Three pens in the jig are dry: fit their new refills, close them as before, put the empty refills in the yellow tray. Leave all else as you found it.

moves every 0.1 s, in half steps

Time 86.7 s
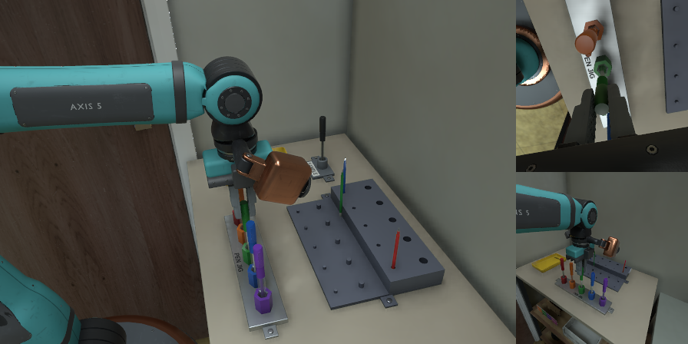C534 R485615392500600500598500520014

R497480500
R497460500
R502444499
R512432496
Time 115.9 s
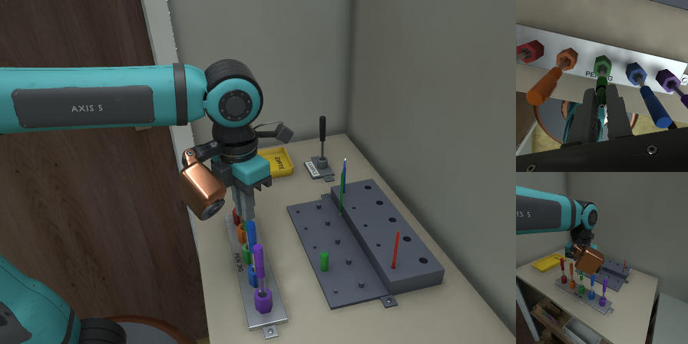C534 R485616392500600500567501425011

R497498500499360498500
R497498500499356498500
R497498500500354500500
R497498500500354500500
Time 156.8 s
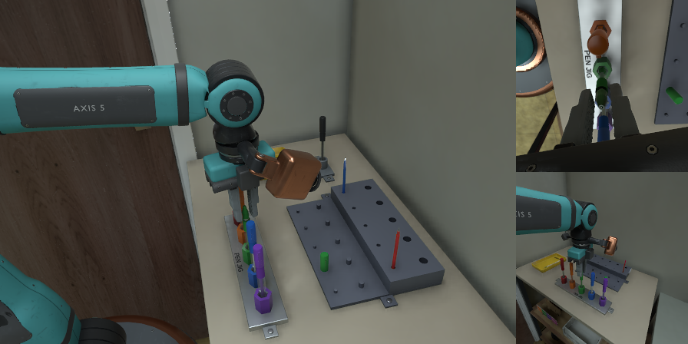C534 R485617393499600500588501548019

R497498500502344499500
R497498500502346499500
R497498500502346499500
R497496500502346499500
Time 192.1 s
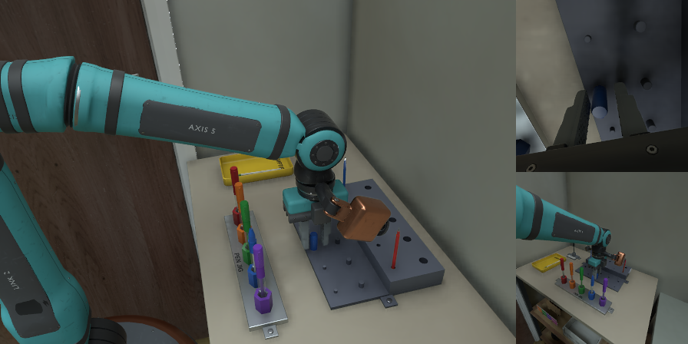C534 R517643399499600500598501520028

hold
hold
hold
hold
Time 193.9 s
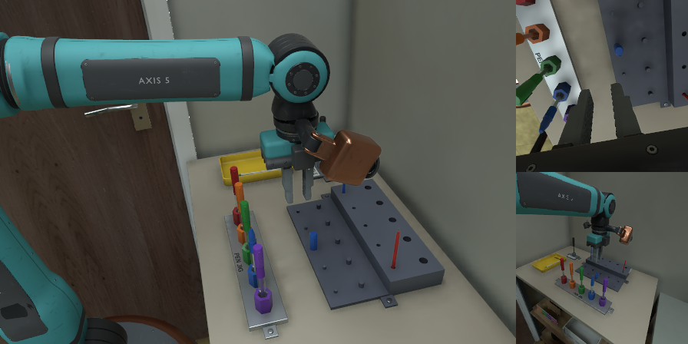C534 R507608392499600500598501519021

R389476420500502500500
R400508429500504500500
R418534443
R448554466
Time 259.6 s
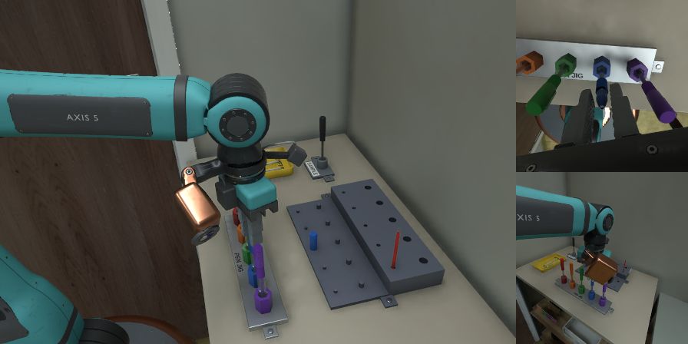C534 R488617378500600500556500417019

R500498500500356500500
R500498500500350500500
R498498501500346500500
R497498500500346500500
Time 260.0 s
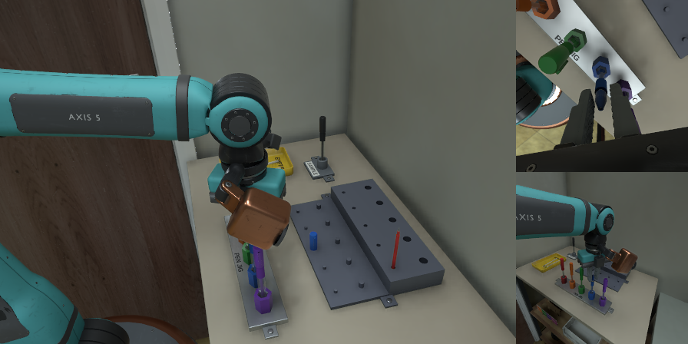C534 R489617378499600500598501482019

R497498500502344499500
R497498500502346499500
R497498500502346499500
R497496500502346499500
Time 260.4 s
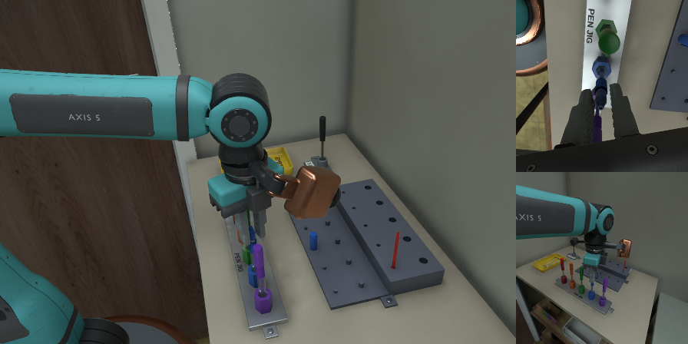C534 R489617378499600500580501561019

R497496500500344500500
R497496500500344500500
R497498500502344499500
R497498500502346499500
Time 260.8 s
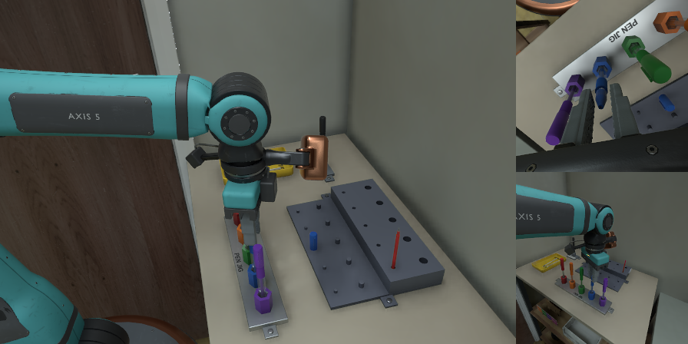C534 R489617378499600499508501600019

R499498498502346499500
R499498498502346499500
R499498498500346500500
R497498500500346500500
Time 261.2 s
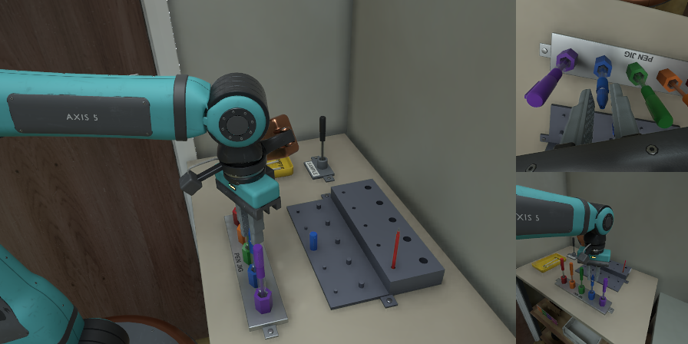C534 R489617378500600500432500574019

R497498500500344500500
R498498501500344500500
R500498500500344500500
R500498500500346500500
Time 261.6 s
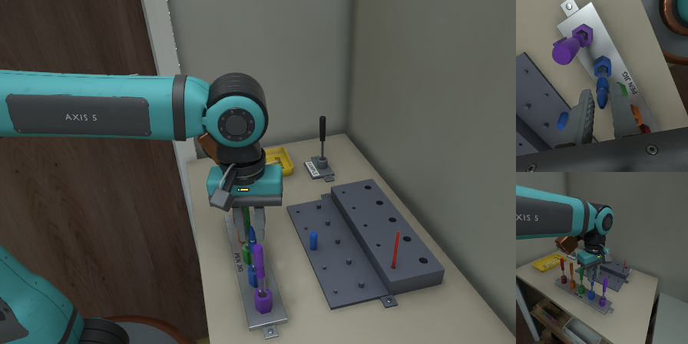C534 R489617378501600500400501499019

R497498500500346500500
R497498500498346501500
R497498500498344501500
R497498500498350501500
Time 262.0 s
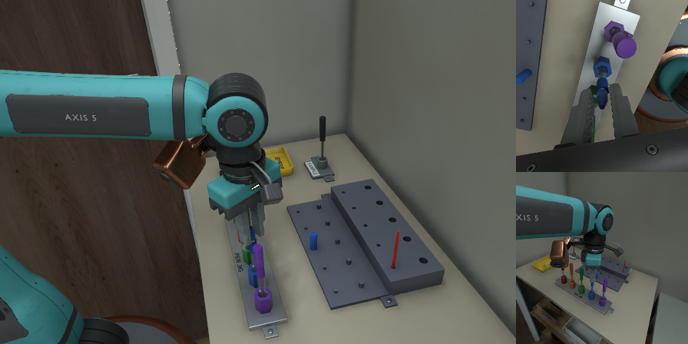C534 R489617378501600500433501426019

R497498500498372501500
R497498500500400500500
R498498501500438500500
hold
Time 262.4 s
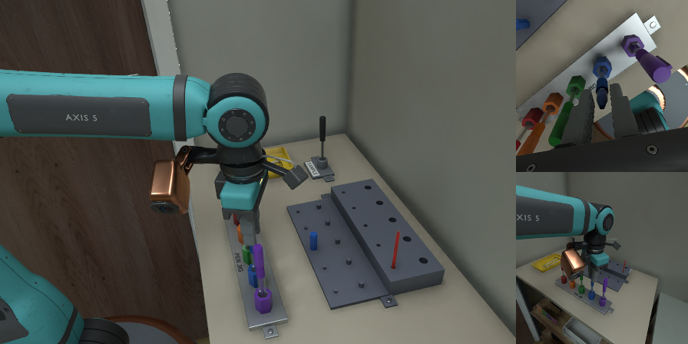C534 R488617378500600501480501402019

hold
R499498498500498500490
hold
hold
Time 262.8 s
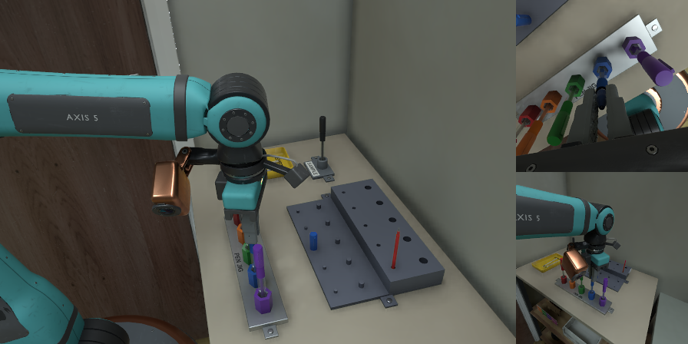C534 R489617378500600501482501402011

hold
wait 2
R497498500500528500500
R497498500500560500500
R497498500500600500500
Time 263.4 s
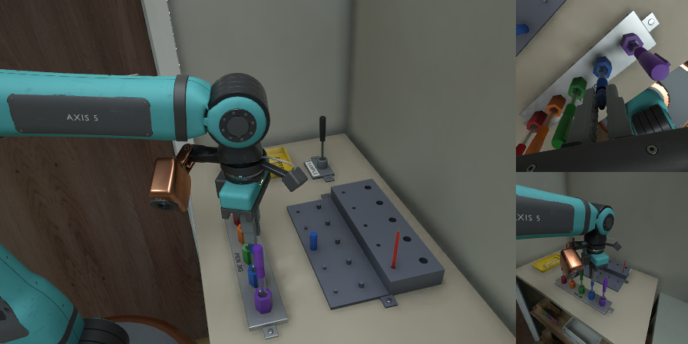C534 R489617378500600501466501406011

R497498500500626500500
R497498500500644500500
R497498500500652500500
R497498500500654500500
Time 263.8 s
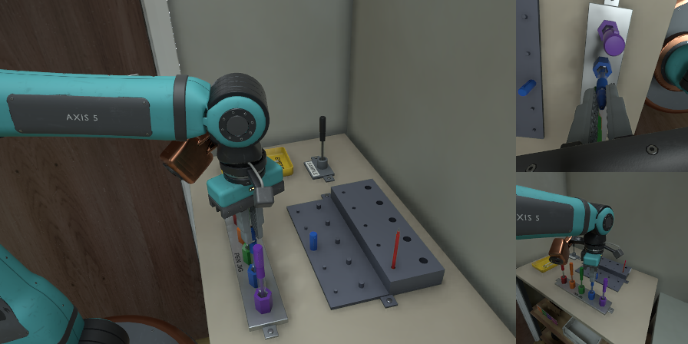C534 R489617378500600500411500454011

R497498500500654500500
R497498500500654500500
R498498501500656500500
R500498500502656499500
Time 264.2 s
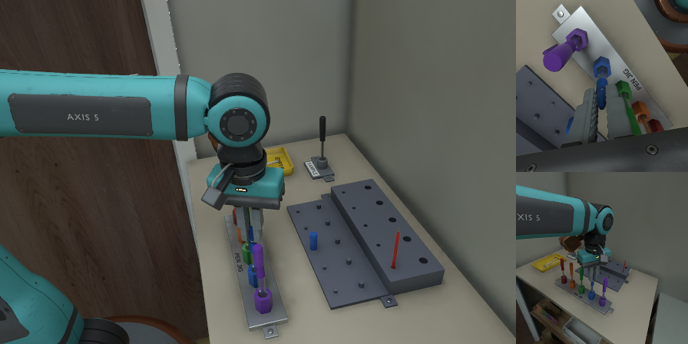C534 R488617378500600500403500525011

R500498500502656499500
R497498500500654497500
R497498500499654498500
R497498500499654498500
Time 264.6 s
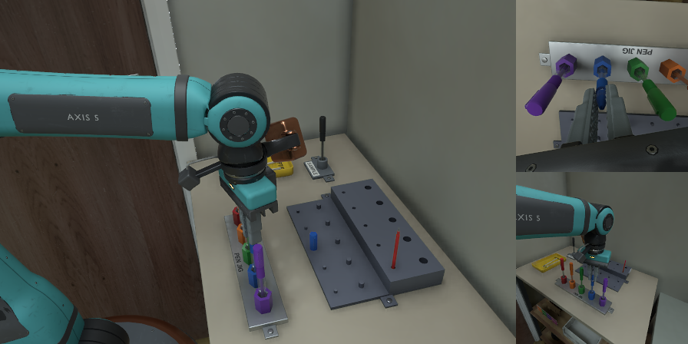C534 R489617378500600500453500588011

R497498500500656500500
R497498500500656500500
R497498500500656500500
R497498500499654498500
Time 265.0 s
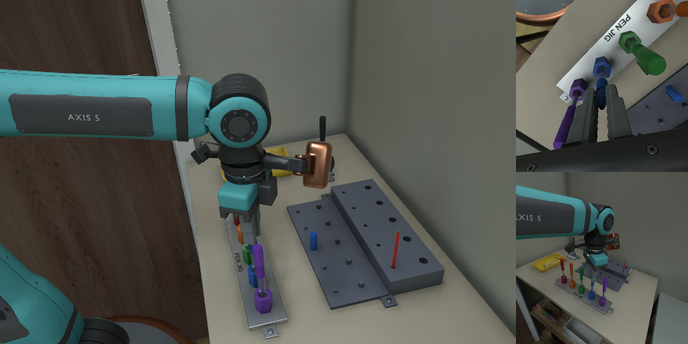C534 R488617378499600500544500590011

R497498500499654498500
R499498498499654498500
R500498500500654500500
R500498500500654500500
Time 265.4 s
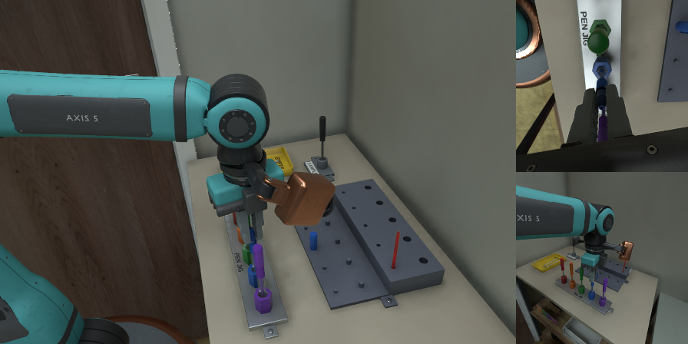C534 R488617378500600501596500529011

R500498500498656501500
R497498500498656501500
R497498500498656501500
R497498500500654500500
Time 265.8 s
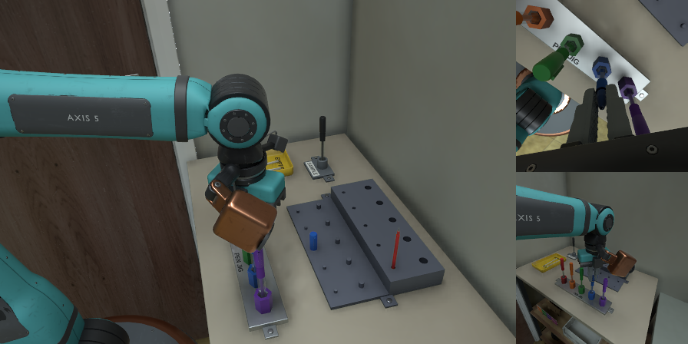C534 R488617378500600500586500448011

R497498500500650500500
R497498500500628500500
R500498500500600500508
R500498500500562500500
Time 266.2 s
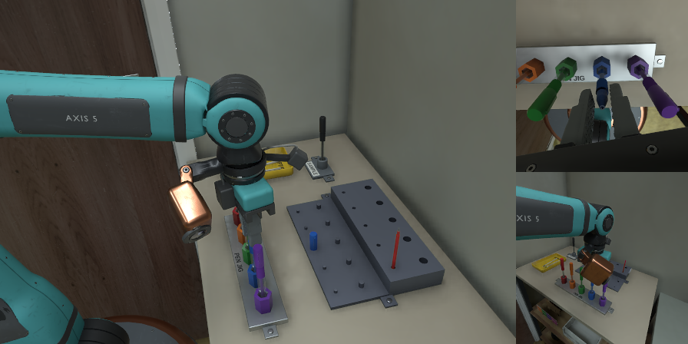C534 R488617378500600500535500406019

hold
hold
R497498500
hold
hold
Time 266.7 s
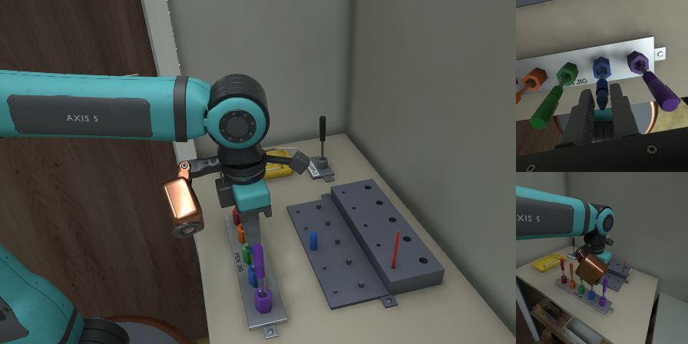C534 R489617378500600500526500403019

R497498500500472500500
R497498500500440500500
R497498500500400500500
R497498500500372500500
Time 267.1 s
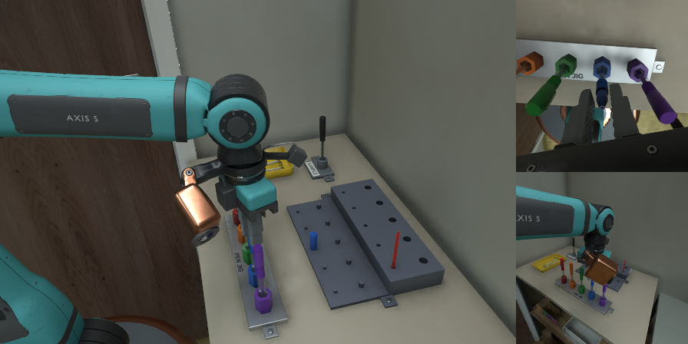C534 R488617378500600501555501417019

R497498500500356500500
R497498500500348500500
R497498500499346498500
R499498498499346498500
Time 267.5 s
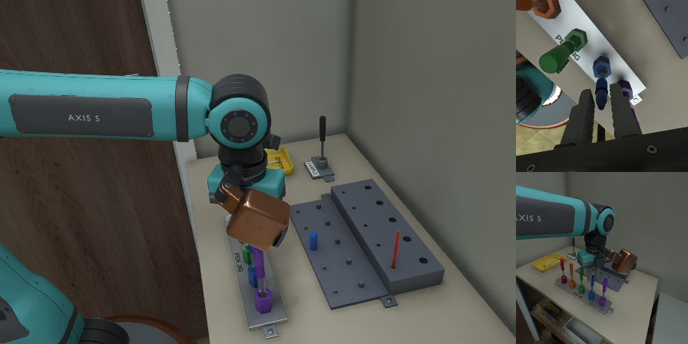C534 R488617378499600500598501482019

R497496500499346498500
R497496500500346500500
R498498501500344500500
R499498498502344499500
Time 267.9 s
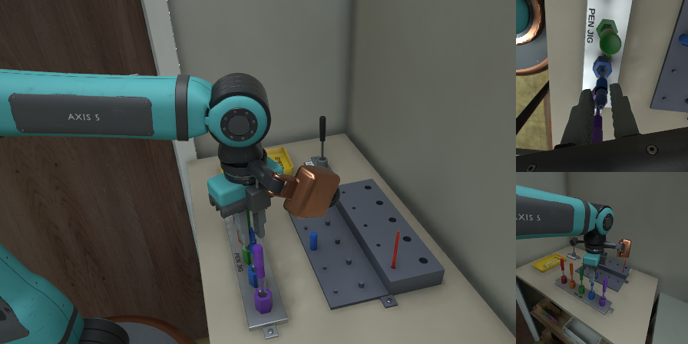C534 R488617378499600499579501561019

R499498498502344499500
R499498498502346499500
R497498500500346500500
R498498501500346500500
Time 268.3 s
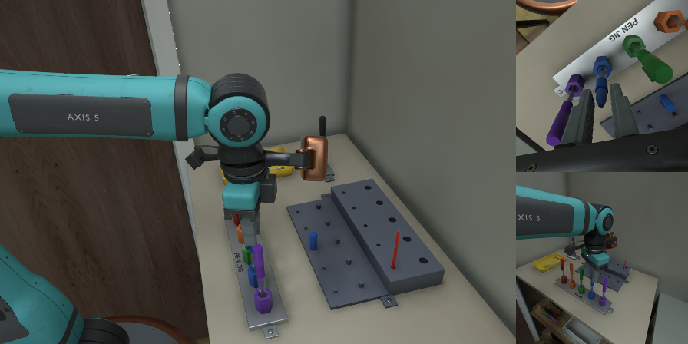C534 R489617378500600499509501600019

R497498500500346500500
R497498500500344500500
R497498500501344502500
R499498498501344502500
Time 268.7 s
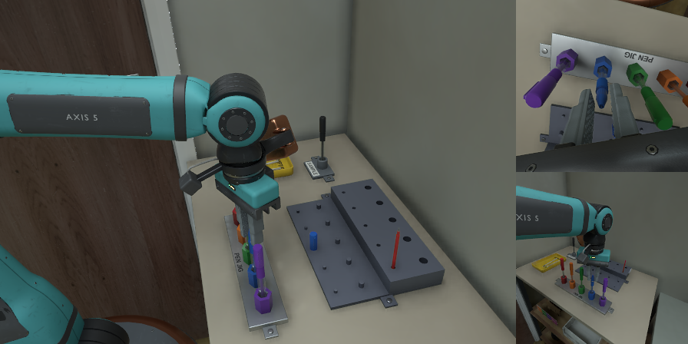C534 R488617378500600499432501573019

R500498500501346502500
R500498500501346502500
R498498501500346500500
R497498500500346500500
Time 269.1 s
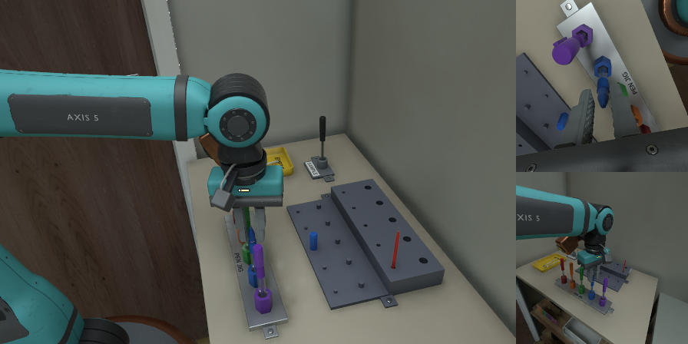C534 R489617378500600500400500510019

R497498500500346500500
R497498500500346500500
R497498500500344500500
R497498500500348500500
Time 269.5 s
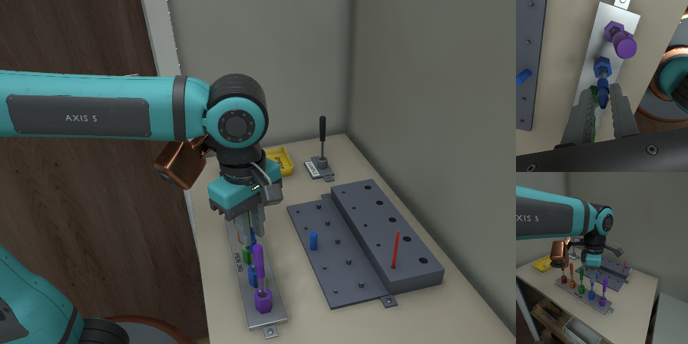C534 R488617378501600500433501426019

R497498500498370501500
R500498500498400501500
R500498500498438501500
hold
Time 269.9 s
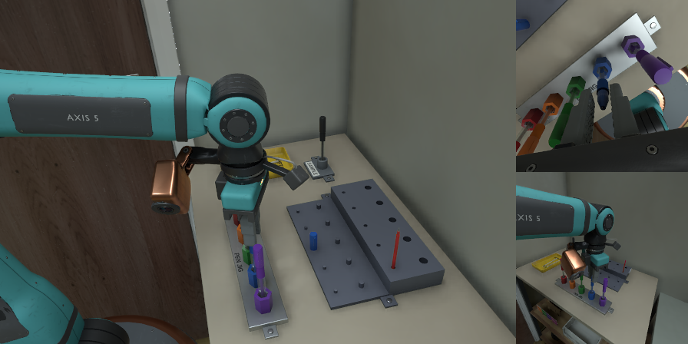C534 R489617378500600500480500402019

R497498500
R497498500500498500490
hold
hold
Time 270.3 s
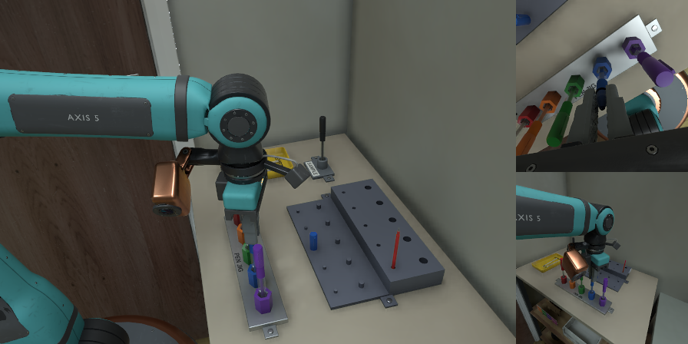C534 R489617378500600500483500402011

hold
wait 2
R497498500500528500500
R497498500500560500500
R497498500500600500500
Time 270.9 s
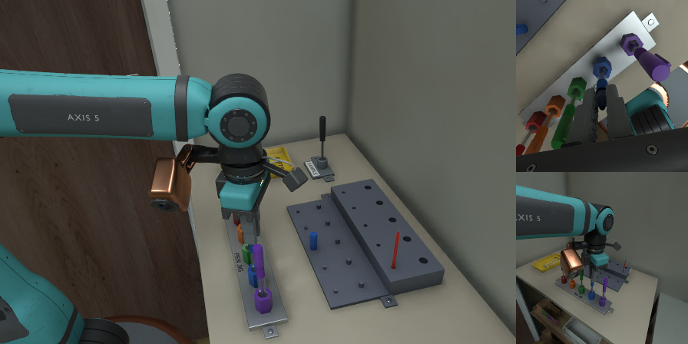C534 R489617378500600500472500404011

R497498500500628500500
R497498500500644500500
R497498500500652500500
R497500500500654500500
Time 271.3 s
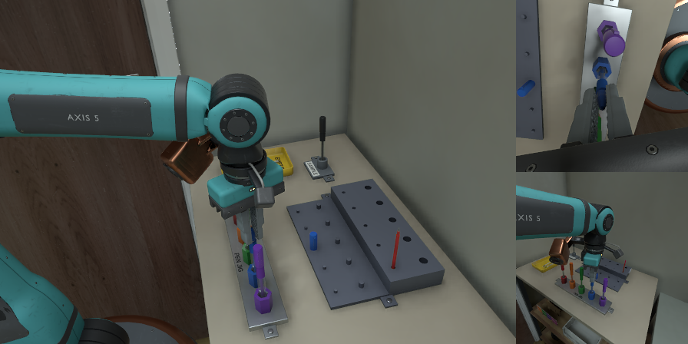C534 R488617378500600500411500454011

R498500501502656499500
R498500501500654497500
R500500500500654497500
R499500498500654500500
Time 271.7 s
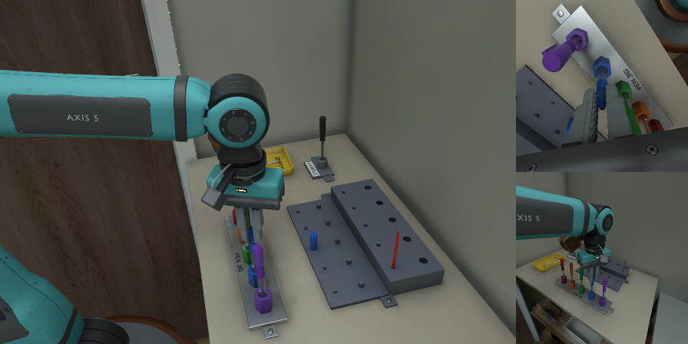C534 R488617378500600500406500535011

R499500498500656500500
R499500498500656500500
R498500501499656498500
R498500501499654498500
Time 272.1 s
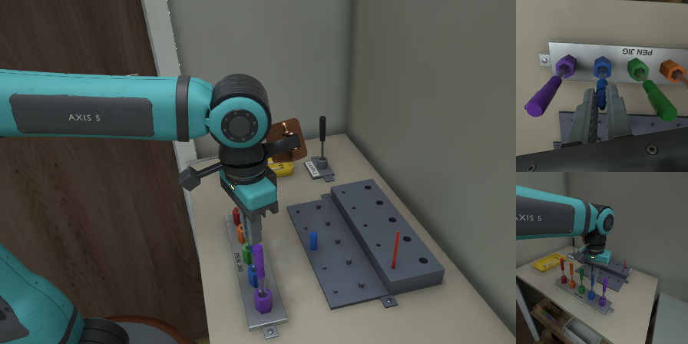C534 R489617378499600500453500588011

R497500500499654498500
R497500500499654498500
R497500500499656498500
R497500500499656498500
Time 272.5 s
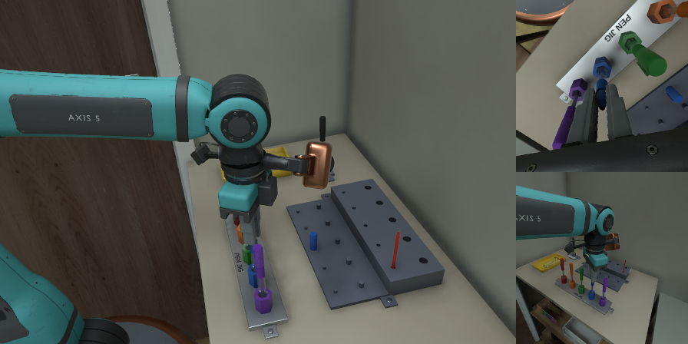C534 R488617378499600500543500590011

R499500498499656498500
R499500498499654498500
R499500498500654500500
R497500500500654500500
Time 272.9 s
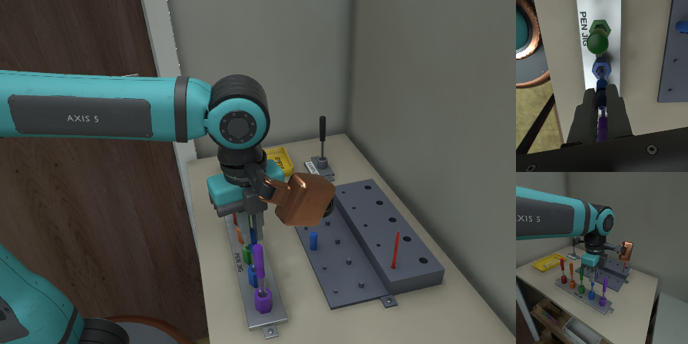C534 R489617378500600501596500529011

R497500500498654501500
R497500500498654501500
R500500500498656501500
R500500500500656500500
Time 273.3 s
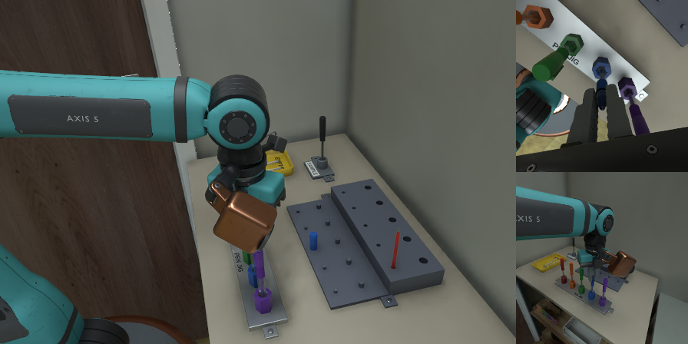C534 R488617378500600500591500458011

R497500500500652500500
R497500500500628500500
R497500500500598500508
R497500500501560502500
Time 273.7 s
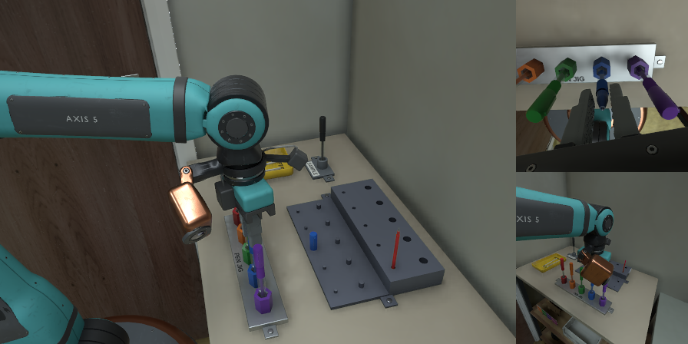C534 R488618378500600500539500408019

R498500501501532502500
hold
hold
R499498498
hold
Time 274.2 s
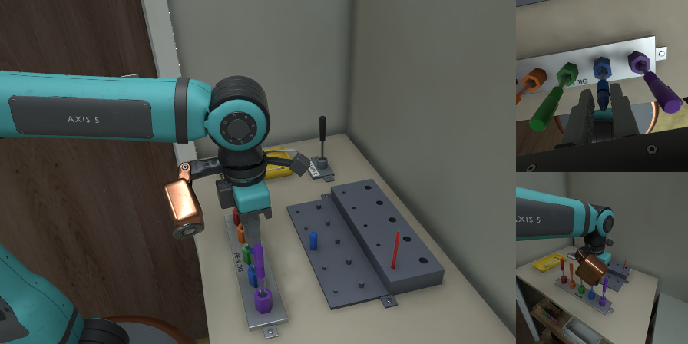C534 R489618378500600501526501403019

hold
hold
R497498500499472498500
R497498500499440498500
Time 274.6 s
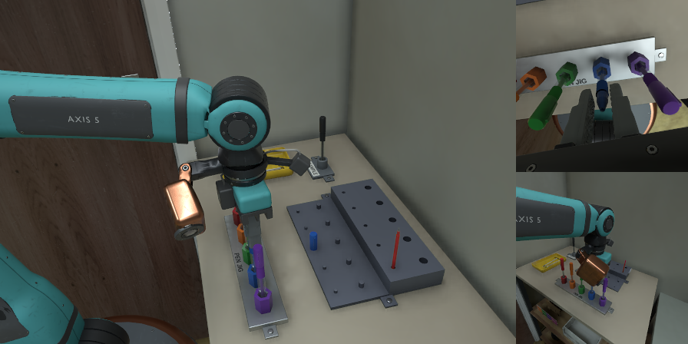C534 R489618378500600501531501405019

R497498500500402500500
R497498500500374500500
R498498501500358500500
R498498501499350498500
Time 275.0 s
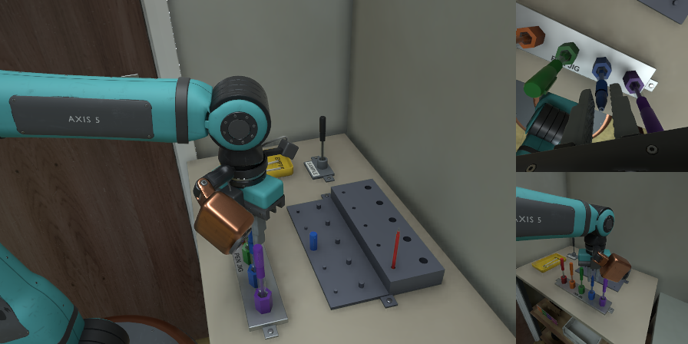C534 R489618378499600500582501443019

R497496500499348498500
R497496500499348498500
R497496500500348500500
R497498500500348500500
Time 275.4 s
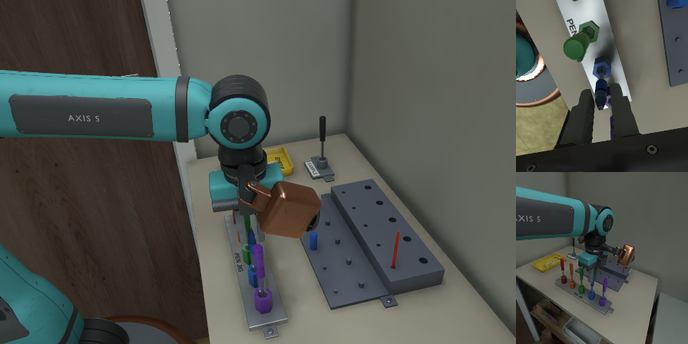C534 R488618378499600500598501521019

R499498498500348500500
R499498498502348499500
R497498500502348499500
R497498500502348499500
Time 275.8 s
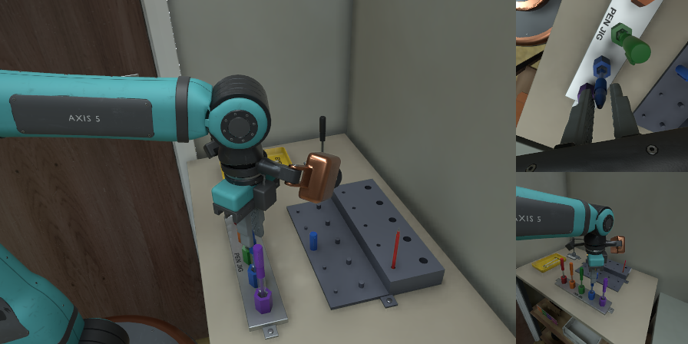C534 R489618378500600500551501586019

R497498500500348500500
R497498500500348500500
R499498498500348500500
R499498498500348500500
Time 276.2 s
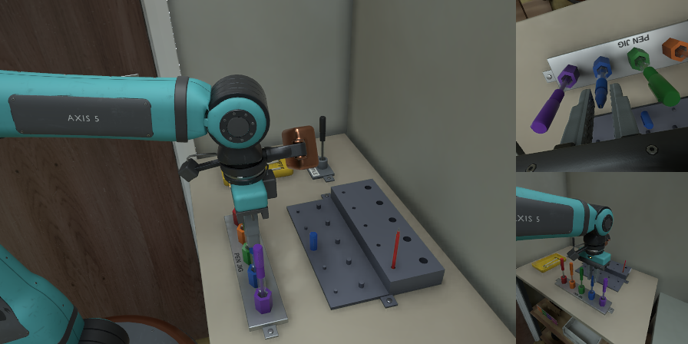C534 R488618378500600499473501596019

R499498498501348502500
R498498501501348502500
R498498501501348502500
R498498501500348500500
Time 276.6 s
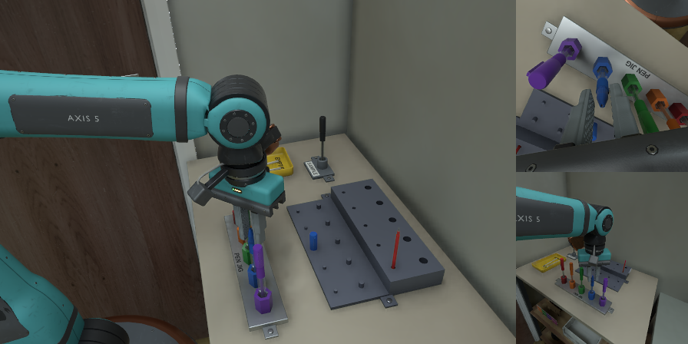C534 R489618378500600499411500546019

R497498500500348500500
R497498500500348500500
R497498500501348502500
R499498498501352502500
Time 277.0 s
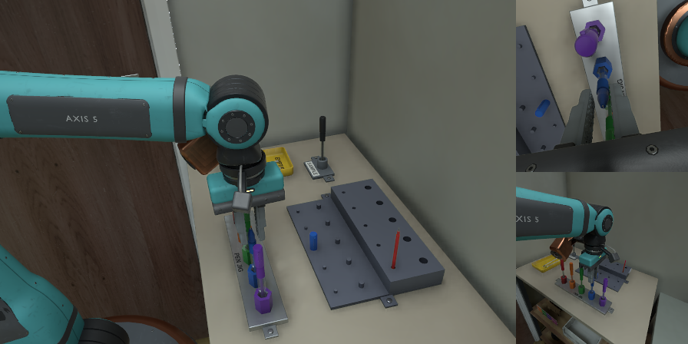C534 R488618378501600500406501467019

R499498498501372502500
R499498498500402500500
R498496501500440500500
hold
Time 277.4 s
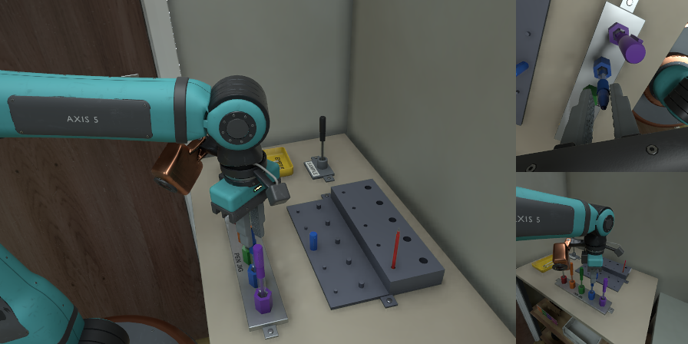C534 R489617378500600501435501424019

R498498501500488500500
R497498500500496500490
hold
hold
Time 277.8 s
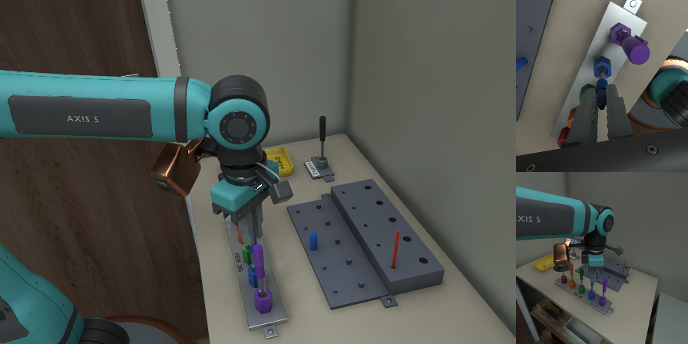C534 R489617378500600501437501422011

hold
hold
R497498500500500500497
hold
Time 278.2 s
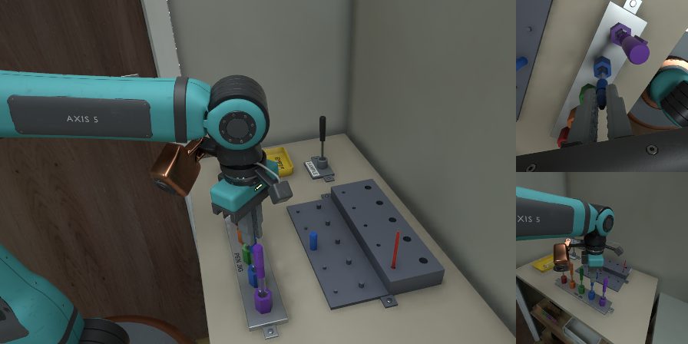C534 R489617378500600501437501422011

hold
R499498498500528500500
R499498498498558501500
R499498498498594501500
